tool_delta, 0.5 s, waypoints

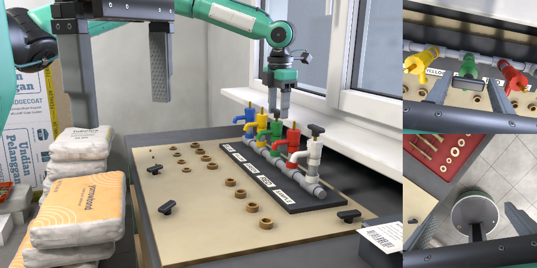R -71 61 327, -1 100 0, -41 0 -91, 110. L 211 215 944, 1 100 1, 27 1 -96, 59. Base. Camera 403, 0 28 96, 100 2 0

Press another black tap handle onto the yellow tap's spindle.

R498502498500500500500 L480495477499500501503 B500500500
